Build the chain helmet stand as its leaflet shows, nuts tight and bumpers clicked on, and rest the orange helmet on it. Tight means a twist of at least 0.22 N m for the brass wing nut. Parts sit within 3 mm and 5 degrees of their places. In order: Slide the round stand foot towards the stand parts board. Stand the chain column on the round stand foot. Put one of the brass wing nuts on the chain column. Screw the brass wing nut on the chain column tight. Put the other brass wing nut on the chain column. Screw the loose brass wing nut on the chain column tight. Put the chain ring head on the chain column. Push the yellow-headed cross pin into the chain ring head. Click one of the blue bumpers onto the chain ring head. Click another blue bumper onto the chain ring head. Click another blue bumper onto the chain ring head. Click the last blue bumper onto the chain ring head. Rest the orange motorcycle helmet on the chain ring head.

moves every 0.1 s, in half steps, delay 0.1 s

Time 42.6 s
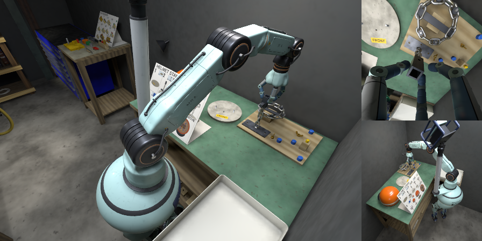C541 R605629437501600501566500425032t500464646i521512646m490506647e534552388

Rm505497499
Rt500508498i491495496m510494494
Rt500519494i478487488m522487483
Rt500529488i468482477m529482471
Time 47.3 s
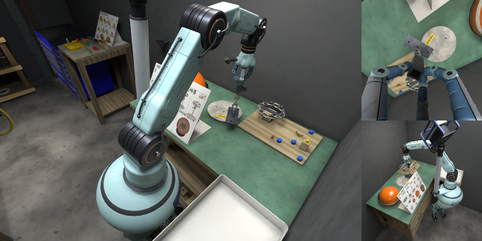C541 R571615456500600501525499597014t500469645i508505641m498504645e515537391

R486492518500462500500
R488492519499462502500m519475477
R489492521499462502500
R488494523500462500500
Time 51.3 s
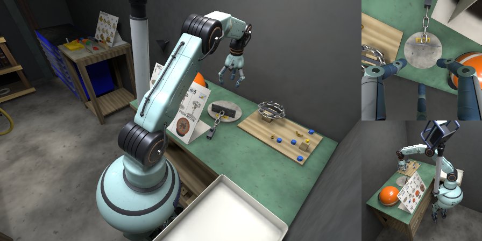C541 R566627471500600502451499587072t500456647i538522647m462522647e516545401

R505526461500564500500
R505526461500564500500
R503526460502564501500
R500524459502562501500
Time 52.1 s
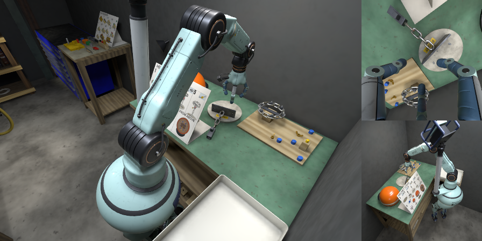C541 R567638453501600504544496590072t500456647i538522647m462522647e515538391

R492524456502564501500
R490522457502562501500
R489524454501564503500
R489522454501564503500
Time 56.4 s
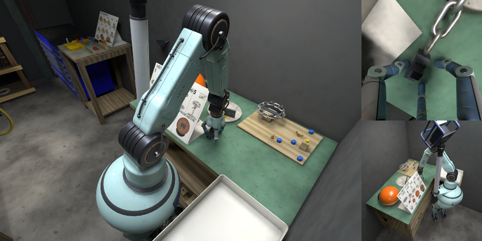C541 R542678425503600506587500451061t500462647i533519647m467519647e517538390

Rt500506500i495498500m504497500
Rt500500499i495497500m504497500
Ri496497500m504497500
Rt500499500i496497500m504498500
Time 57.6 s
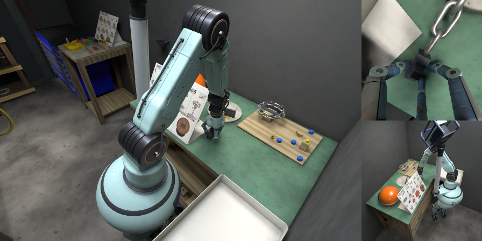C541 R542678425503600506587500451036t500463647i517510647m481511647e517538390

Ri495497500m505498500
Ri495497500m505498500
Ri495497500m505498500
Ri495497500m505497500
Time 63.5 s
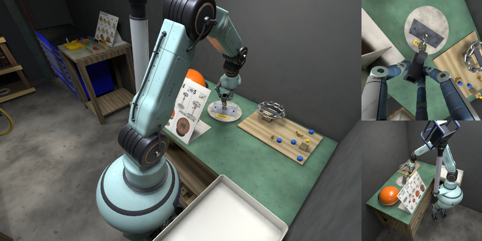C541 R558633449508597521592501461014t500466646i504502646m494502645e505527379

Rt500521492i475485479m523487481
Rt500530487i467481468m531483471
Ri466481467m532482470
R502498501t500530486
Rt500530487
R502498501i466481467
R501496503
R502494505
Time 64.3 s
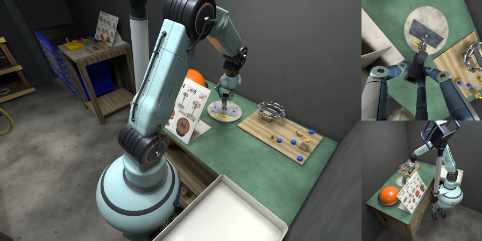C541 R558633449508597521592501461013t500467646i504502646m495503645e505527379

R504492506
R503492508
R502490510497500501500
R504488512
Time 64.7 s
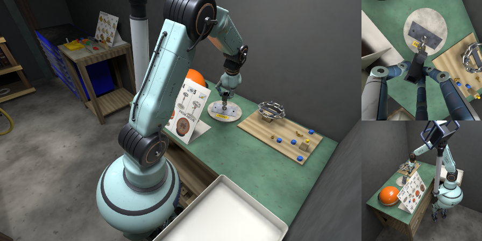C541 R559632451508598521592500461013t500467646i504502647m495503645e506528380

R507488514
R507486514499500502500
R507486516497500501500
R507486516
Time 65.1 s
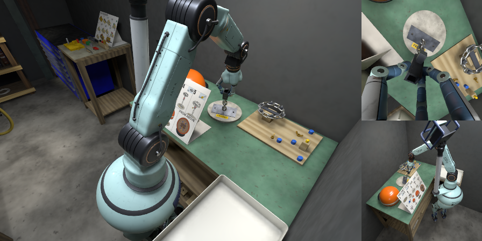C541 R560630454507598518592500461013t500467646i504502647m495503645e507529383

R507488516499500502500
R507486516498500504500
R507486514497500501500i466480466
R505484513497500501500
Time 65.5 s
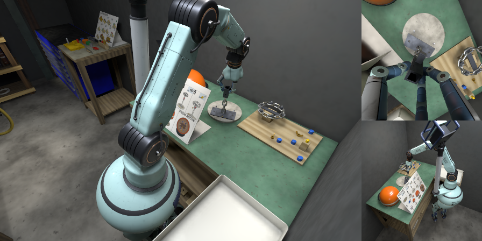C541 R562628458506599516592501461013t500467646i504502647m495503645e508531386

R505482515497500501500
R507480516497500503500
R507480516
R507482516497502501500
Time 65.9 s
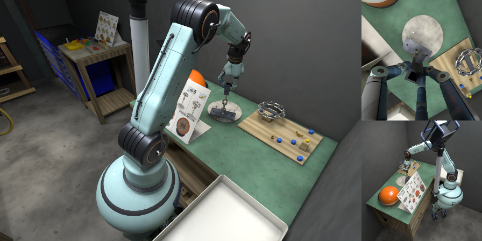C541 R563625461505599513592500461013t500467646i504502647m495503645e510533389

R507482516497500501500
R508484518497500503500
R509486521
R510490524499500502500
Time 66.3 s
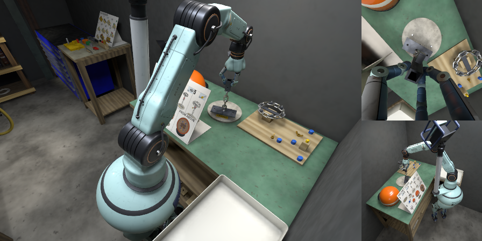C541 R565622465504599510592500461013t500467646i504502647m495503645e512536393

R512492524
R513494527499500502500
R513496527
R512498529498500499500
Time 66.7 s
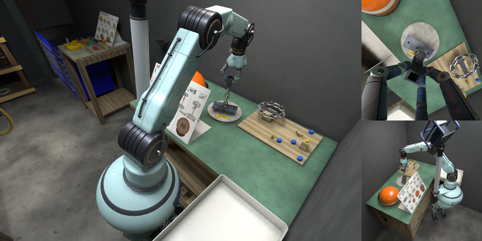C541 R567621471503600509592501461013t500467646i504502647m495503645e515542398

R511496526
R509496521499500502500
R508496518
R507496516
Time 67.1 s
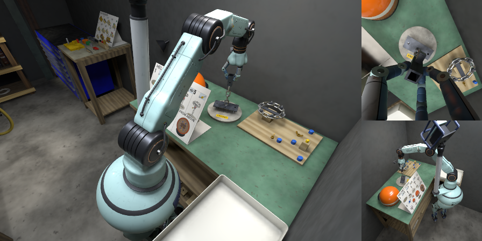C541 R570622476503600507592500461013t500467646i504502647m495503645e517547403

R504494510
R501496507
R500496504
hold
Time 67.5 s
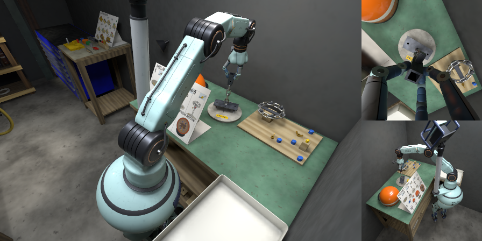C541 R570622479502600507592500461013t500467646i504502647m495503645e518549405

R500494500
R501494498
hold
hold
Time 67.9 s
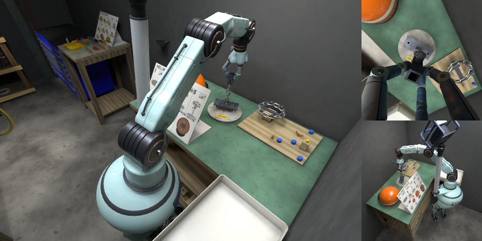C541 R571622479503600507592500461013t500467646i504502647m495503645e518549405

hold
hold
hold
R498496499499500502500
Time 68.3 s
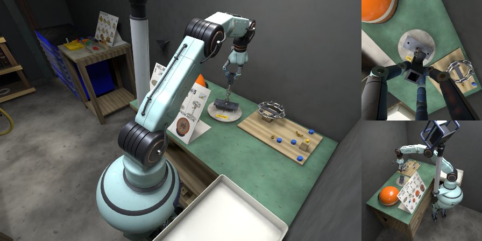C541 R571622479503600507592500461013t500467646i504502647m495503645e518549405

hold
R498498499497500501500
R498500499497500501500
R498502499497500503500
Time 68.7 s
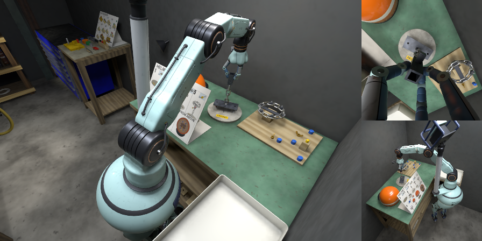C541 R570622479502600505592500461013t500467646i504502647m495503645e518550406

R496500498495500502500
R496500498
R498500499497502501500
R498498499
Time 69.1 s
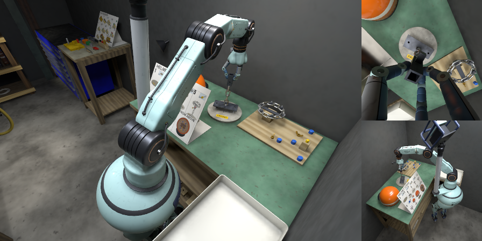C541 R570623478501600502592500461013t500467646i504502647m495503645e518552407

R498496499497500501500
hold
hold
hold
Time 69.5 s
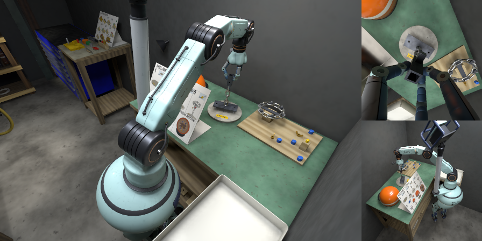C541 R570623478501600500592499460013t500467646i504502647m495503645e519553408

hold
hold
R499496497
hold
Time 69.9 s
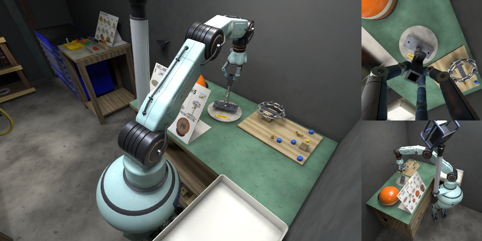C541 R570623478501600500592499460013t500467646i504502647m495503645e519553408

R498496495
R497496492
R497496492
R497496492
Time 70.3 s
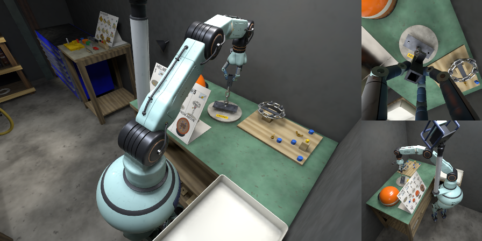C541 R569624477501600500592499460013t500467646i504502647m495503645e518551407

R496496494
R498496495
R499496497
hold
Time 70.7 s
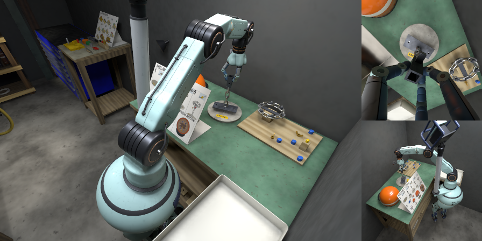C541 R569624476501600500592499460013t500467646i504502647m495503645e518550406

hold
hold
hold
R500496500
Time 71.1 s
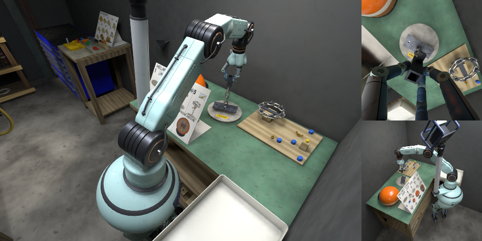C541 R569624476501600500592499460013t500467646i504502647m495503645e518550406

R499496502
R499500502
R499504502
R500506500
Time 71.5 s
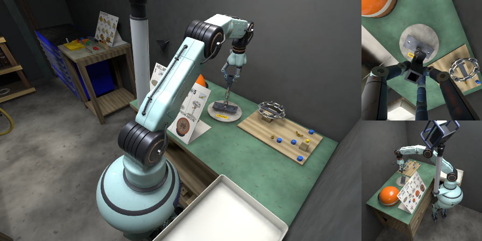C541 R569625477501600500592499460013t500467646i504502647m495503645e518551407

R500506500
R499506497
R498506499
R500504500
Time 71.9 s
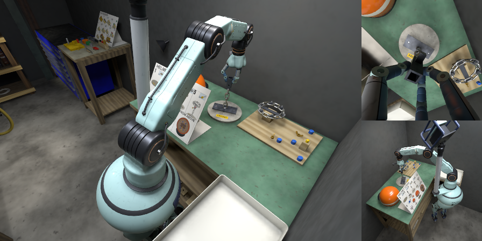C541 R569627477501600500592499460013t500467646i504502647m495503645e518551407

R501504503
R502504505
R502502505
R503500503
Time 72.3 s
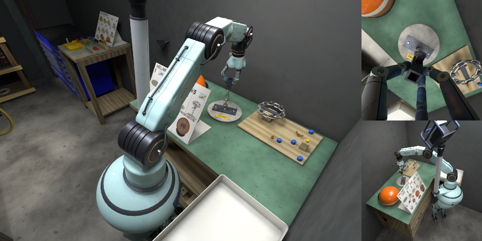C541 R569629478501600500592499460013t500467646i504502647m495503645e519553408

R501500503
hold
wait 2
R502504501t500520492i475485478m524487481
Rt500510500i490494493m509495495
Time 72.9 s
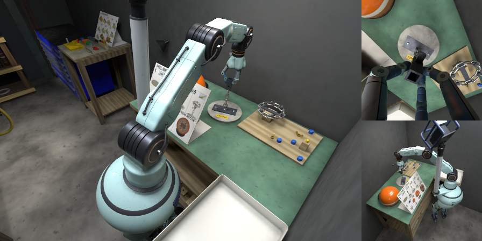C541 R569629478501600501592500460013t500467646i504502647m495503645e519554408

Rt500483506i528516508m472516509
Rt500462503i549528506m443534505
R500504500t500459500i561535500m446531503
Rt500469495i546527493m463522495
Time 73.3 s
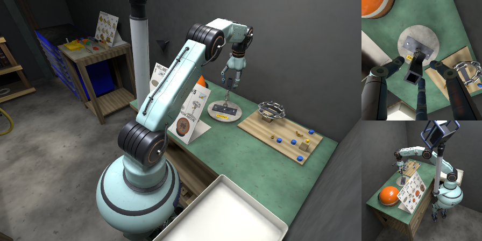C541 R570630478500600501592500460102t500433651i545526654m450529654e519554408

Rm479512493
hold
hold
Rt500499500
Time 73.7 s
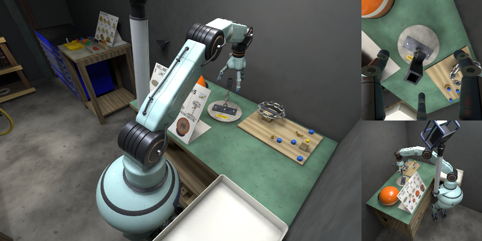C541 R570630478501600501592500460142t500419647i570541647m430540647e519554408

Rt500498500
Rt500499500
R500498500t500513500i490494500m510494500
R500494500t500513500
R500488500t500510499i491494499m509495499
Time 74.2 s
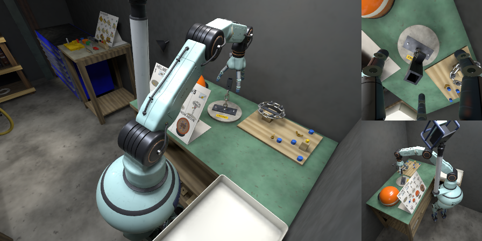C541 R570629478501600501592500460133t500425648i565538647m435537648e519553408

R501482498500502500500t500506499i492495499m508495499
R502474494t500506500i491494500m509495500
R506468490t500506500i489494500m510494500
R509466484500502500500t500506500i489494500m510494500
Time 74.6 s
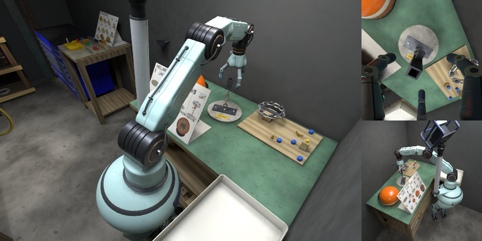C541 R570625477501600501591500459110t500435647i554531647m446531647e519552407

R511462479t500507500i490494500m510494500
R516462472499504502500t500508500i490494500m510494500
R524468462499506502500t500508500i490494496m510494497
R532480455497508501500t500509500i490494492m510494493
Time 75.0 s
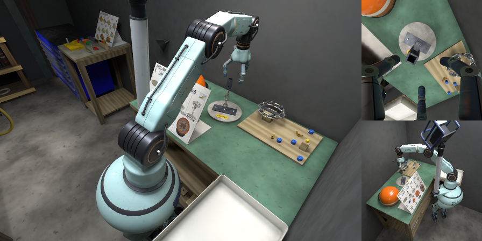C541 R573617472500600501590500457085t500444647i541523646m458524647e520549403

R537492448497508503500t500509500i488493487m511494488
R542508446498508504500t500510498i490494490m511494489
R546520446499508502500t500512492i490495494m510495493
R551534445499508502500t500512489i492496498m508495497
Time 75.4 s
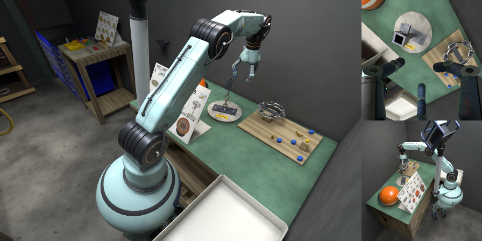C541 R582616461498600500588501452055t500456645i527515634m473516634e524548398

R551544445499508502500t500512489m504498499
R551554445497510501500t500510493m503498499
R549556449497510501500t500508497i499499500m502499500
R548562451499508502500t500506499
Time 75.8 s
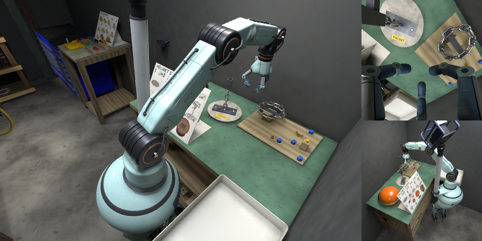C541 R593626449497600499584502446036t500471633i520512633m478512633e531552394

R546564452499508502500t500498502i498499499m502499499
R544568451500508500500t500500499i490494494m510494494
R541568452500508500500t500503499i501500500m501500500
R540568451499508502500t500504499m498501502
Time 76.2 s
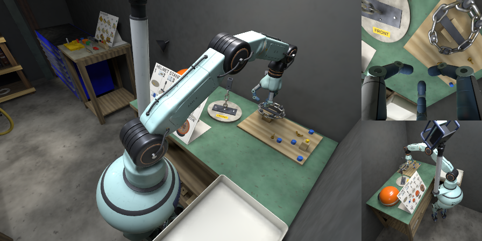C541 R604641438495600499580503441026t500473633i515509630m484509630e538559391

R539568453499506502500i505503503m495503503
R537568457498506499500
R531568461498506499500
R525562465500506500500
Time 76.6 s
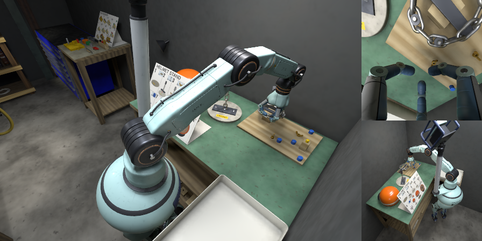C541 R612656428494600498577504436031t500476633i520511633m480512633e546568388

R522554472500504500500
R518548477500504500500
R513542484
R509532489
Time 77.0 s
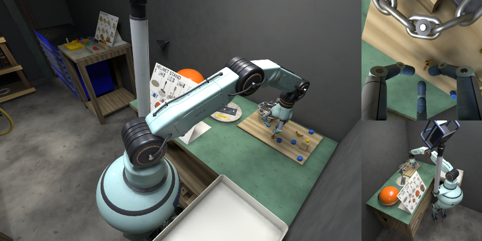C541 R617668423493600498575504434031t500476633i520511633m480512633e550575386

R505524493500502500500
R502518496
R501512498
R500506500
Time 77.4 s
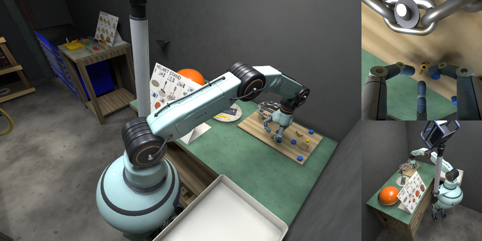C541 R618673421493600498574504433031t500476633i520511633m480512633e551578386

hold
hold
hold
R504508502t500503499i498499499m502499499
R506516502t500505498i495497497m505497497
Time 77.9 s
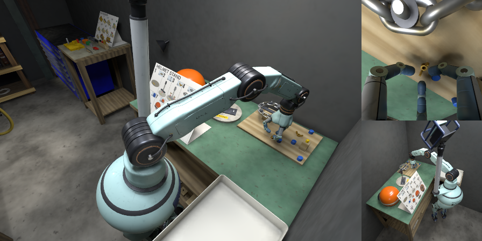C541 R618674421493600498574504433031t500476633i520511633m480512633e551578386

R506520500500498500500t500502499i498499499m502499499
R506518500t500502499i497498498m503498498
R502518501t500498501i502501502m498501502
R500516500
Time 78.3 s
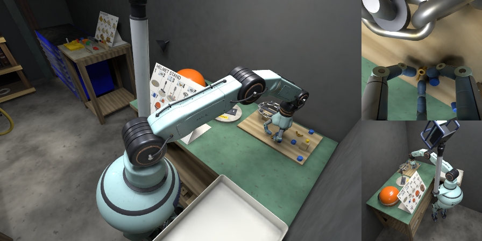C541 R619678422493600498575504434023t500480631i517509631m483510631e552582387

R500512500m498501502
R500510500
hold
hold
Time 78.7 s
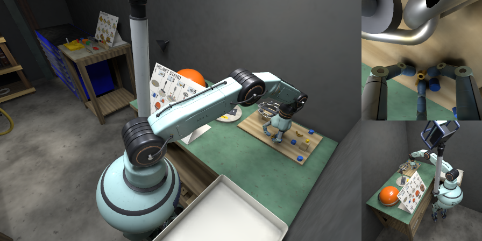C541 R620680422493600498575504434027t500478632i518510632m481511633e553583387

Rt500505500i497498501m505497500
hold
Rt500505501i496498501
Rt500504501i496498501m505497500
Rt500504500i496498501m505497500
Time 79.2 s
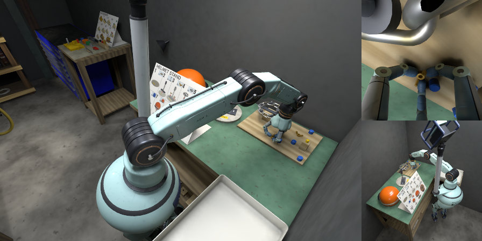C541 R620680422493600498575504434017t500483633i514508632m486508633e553583387

Rt500499499i496498500m500500499
R498504499t500501498i499499499m502498498
Rt500504497i498498497m505497496
Rt500506497i496497497m507495495
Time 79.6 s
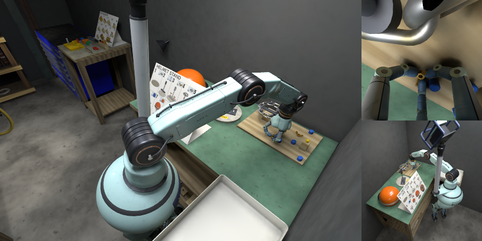C541 R619680422493600498575504434014t500484632i511507632m487508633e553583387

Rt500506497i495497497m507495495
Rm506495496
Rt500504498i497498498m505495497
Ri498499499m504496497
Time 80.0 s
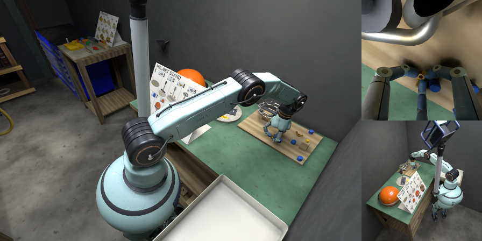C541 R619680422493600498575504434011t500485632i511506631m489507632e553583387

hold
hold
R500498500i498498499
R500492500
R495486502498502499500
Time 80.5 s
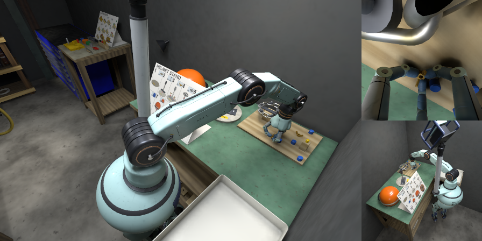C541 R619680422493600498575504434012t500485632i511507631m489507632e552583387

R487482505499504497500m503495497
R473478513501508498500
R459478520500512500500
R444478531500518500500
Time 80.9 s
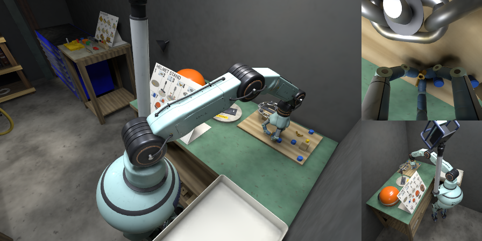C541 R615676424494600498572503430012t500485632i511506631m489507632e549575388

R430480543500524500500
R421484554500528500500
R418490563500532500500
R425490573500532500500
